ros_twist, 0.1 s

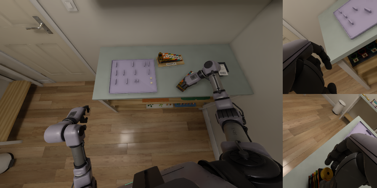R 427 -470 77, 1 0 -100, 0 100 0, 31, tips 15 23 124, 23 70 126, 5 70 125, -11 40 66, -27 38 60. L 410 299 147, 0 0 -100, -99 15 0, 15, tips 15 -25 109, 23 -67 109, 5 -43 74, -11 -40 66, -27 -38 59. Base. Head -17 69. Camera 213 -16 784, 35 -11 -93, -29 -96 0

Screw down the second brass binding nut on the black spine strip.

right_twist: {linear: {x: 0.000, y: 0.000, z: 0.000}, angular: {x: 0.00, y: 0.00, z: 0.00}}
right_gripper: {position: 0.031}
right_thumb: {thumb_x: 0.000, thumb_y: 0.000, thumb_z: 0.000}
right_index: {index_x: 0.000, index_y: 0.000, index_z: 0.000}
right_middle: {middle_x: 0.000, middle_y: 0.000, middle_z: 0.000}
right_ring: {ring_x: 0.000, ring_y: 0.000, ring_z: 0.000}
right_little: {little_x: 0.000, little_y: 0.000, little_z: 0.000}
left_twist: {linear: {x: 0.000, y: 0.000, z: 0.000}, angular: {x: 0.00, y: 0.00, z: 0.00}}
left_gripper: {position: 0.015}
left_thumb: {thumb_x: 0.000, thumb_y: 0.000, thumb_z: 0.000}
left_index: {index_x: 0.000, index_y: 0.000, index_z: 0.000}
left_middle: {middle_x: 0.000, middle_y: 0.000, middle_z: 0.000}
left_ring: {ring_x: 0.000, ring_y: 0.000, ring_z: 0.000}
left_little: {little_x: 0.000, little_y: 0.000, little_z: 0.000}
cmd_vel: {linear: {x: 0.000, y: 0.000}, angular: {z: 0.00}}
head: {pan: 0.00, tilt: 0.00}
